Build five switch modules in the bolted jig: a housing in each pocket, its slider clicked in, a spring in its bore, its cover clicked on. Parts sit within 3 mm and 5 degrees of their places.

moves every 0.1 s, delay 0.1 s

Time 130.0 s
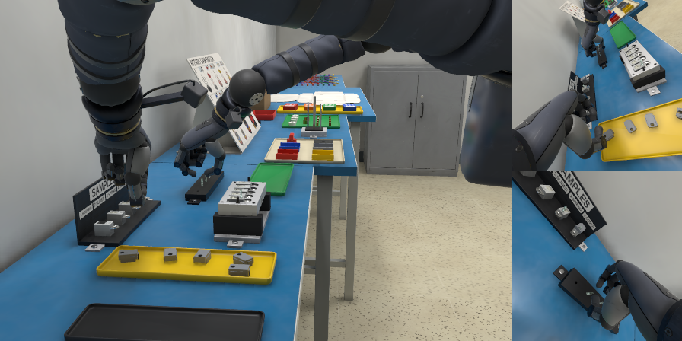C514 R475576521502597524400500506007t518532607i518563608m507543574r490540566l479539559e569500536 L462561435500600500513500401011t518471607i517435608m506456574r490459566l479461559e487484340

R500507500
R500507500t500501500i500499499
R500506500t500503499i501497498r500500499l500501500
R500504500t500503500i501496500r500500501
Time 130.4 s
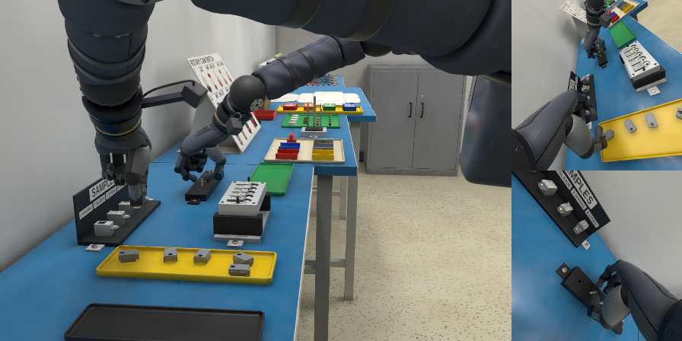C514 R476579521502597524400500506005t518532606i518562608m507543574r490540566l479539559e569502535 L462561435500600500513500401011t518471607i517435608m506456574r490459566l479461559e487484340

Rt500504500i501495500r500500501
Ri500496501
Ri500495500
Rt499502500i500495500
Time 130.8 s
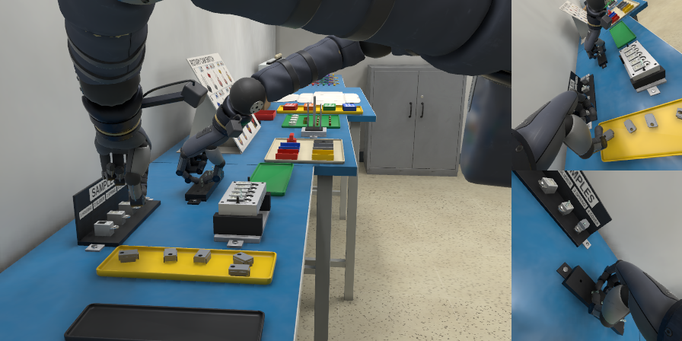C514 R475579521502597524400500506000t518536606i519556608m507543574r490540567l478539559e569502535 L462561435500600500513500401011t518471607i517435608m506456574r490459566l479461559e487484340

Ri501495500r500500499
Rt500503500
Rt500500499i500499499
Rt501502497i500497497m500500497r500500497l501500498
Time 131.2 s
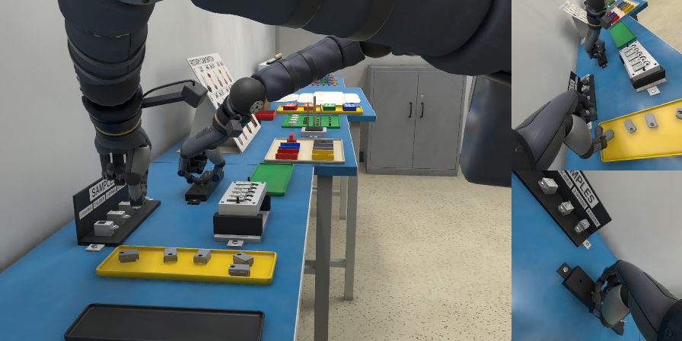C514 R475579521502597524400500506000t517537607i519553609m507543574r490540566l478539559e569502535 L462561435500600500513500401011t518471607i517435608m506456574r490459566l479461559e487484340

hold
Rt501504498i501496498m500500497r500500497l501500497
Rm500500497r500500497
Rm500500497l500500498
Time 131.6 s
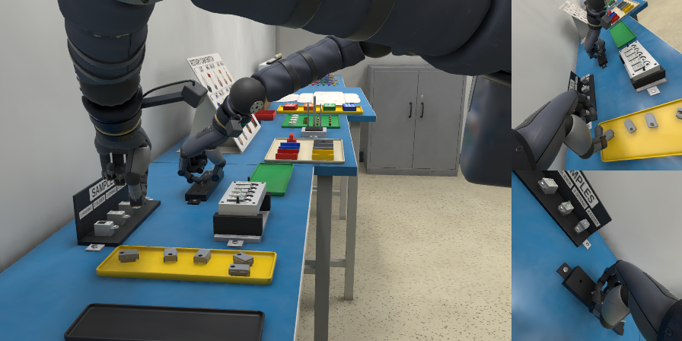C514 R475579521502597524400500506000t518537605i519552607m507544570r490540562l479540556e569502535 L462561435500600500513500401011t518471607i517435608m506456574r490459566l479461559e487484340

Rm500500497r500500497l500500498
Rm500500497r500500497l500500498
hold
R500496500m500500497r500501498l500501498
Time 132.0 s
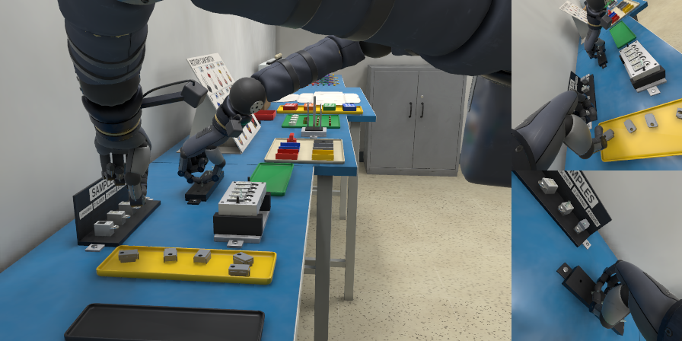C514 R475579521502597524400500506000t518537606i519553607m507544566r490540559l479540554e569502535 L462561435500600500513500401011t518471607i517435608m506456574r490459566l479461559e487484340

R500492500
R501487500
R501484500m500501500r500501499l500501499
R502479498500501503500
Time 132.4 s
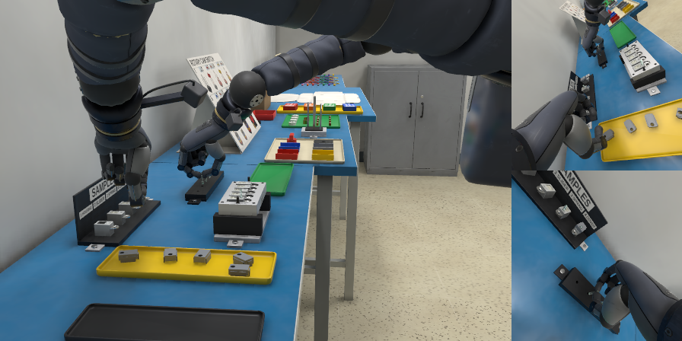C514 R476574521501597524400500506000t518537606i519553608m507544564r490541558l478541552e570500536 L462561435500600500513500401011t518471607i517435608m506456574r490459566l479461559e487484340

R504473493500501506500e510488506
R509469482501501509500e512488507
R514469471501501510500e513491507
R519476459501501511500e508497504
